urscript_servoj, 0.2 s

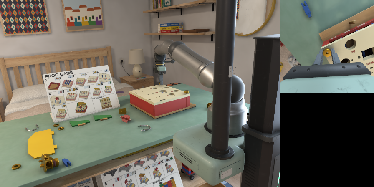R joints 4 67 -28 37 27 80 88, 745 -148 116, 0 1 -100, -95 32 0, 26. Torso joints 504. Base. Camera -510 645 502, 86 -43 -29, -46 -88 -7
servoj([0.0623, 1.1768, -0.4941, 0.6411, 0.4696, 1.3951, 1.5357])
rq_move(194)
set_torso([0.504])
set_base([0.000, 0.000, 0.0000])

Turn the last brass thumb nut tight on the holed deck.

servoj([0.0465, 1.1881, -0.5532, 0.6379, 0.5183, 1.3972, 1.9851])
rq_move(219)
